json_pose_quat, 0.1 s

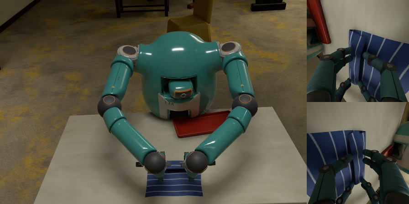R 459 -81 844, -65 3 -76, -76 -4 65, 23, tips 0 -21 146, 12 19 146, -12 19 146. L 457 33 839, -63 -7 -77, 77 3 -64, 23, tips 0 21 146, 12 -19 147, -12 -19 147. Base. Camera 1278 -16 1721, -82 -8 -56, -5 100 -6
{"right": {"position": [0.459, -0.081, 0.844], "rotation": [0.230, 0.671, -0.655, -0.259], "gripper": 0.023, "thumb": [0.000, -0.021, 0.146], "index": [0.012, 0.019, 0.146], "middle": [-0.012, 0.019, 0.146]}, "left": {"position": [0.457, 0.033, 0.839], "rotation": [0.220, -0.646, -0.684, 0.258], "gripper": 0.023, "thumb": [0.000, 0.021, 0.146], "index": [0.012, -0.019, 0.147], "middle": [-0.012, -0.019, 0.147]}, "base": [0.000, 0.000, 0.000]}

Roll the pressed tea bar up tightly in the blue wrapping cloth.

{"right": {"position": [0.465, -0.081, 0.856], "rotation": [0.210, 0.679, -0.661, -0.240], "gripper": 0.026, "thumb": [0.000, -0.024, 0.145], "index": [0.012, 0.023, 0.146], "middle": [-0.012, 0.023, 0.146]}, "left": {"position": [0.464, 0.033, 0.851], "rotation": [0.201, -0.652, -0.691, 0.239], "gripper": 0.025, "thumb": [0.000, 0.024, 0.145], "index": [0.012, -0.023, 0.147], "middle": [-0.012, -0.022, 0.147]}}
